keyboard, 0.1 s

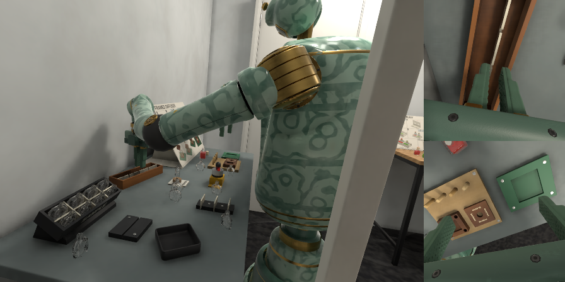R 86 199 1159, 0 100 0, 38 0 92, 110. L -244 282 826, 0 100 0, 90 0 -44, 14. Base. Camera 343, 2 21 98, 100 -8 0

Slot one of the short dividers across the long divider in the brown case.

R> a3 r3 s22 q4 x40 L> d12 r13 w3 q5 z16
